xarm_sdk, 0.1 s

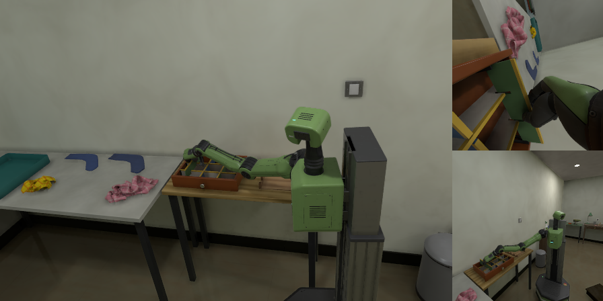R 675 -611 96, 1 -64 -77, 99 -9 9, 0, tips 14 40 123, 23 54 125, 6 55 124, -10 36 64. Base. Camera 140 1038 1068, 18 -86 -48, -98 -13 -12
arm.set_servo_cartesian([675.2, -611.1, 96.4, 173.2, 39.5, 80.4])
arm.set_gripper_position(0)
arm.move_thumb(13.8, 39.7, 123.3)
arm.move_index(23.4, 54.4, 124.7)
arm.move_middle(6.0, 54.5, 124.5)
arm.move_ring(-10.0, 35.9, 64.0)
base.move(0.0, 0.0, 0.0)

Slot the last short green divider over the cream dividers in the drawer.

arm.set_servo_cartesian([675.8, -612.3, 89.4, 173.5, 39.6, 80.7])
arm.move_thumb(17.7, 56.8, 116.4)
arm.move_index(21.9, 46.2, 122.0)
arm.move_middle(5.5, 46.3, 120.2)
arm.move_ring(-10.1, 35.9, 64.1)
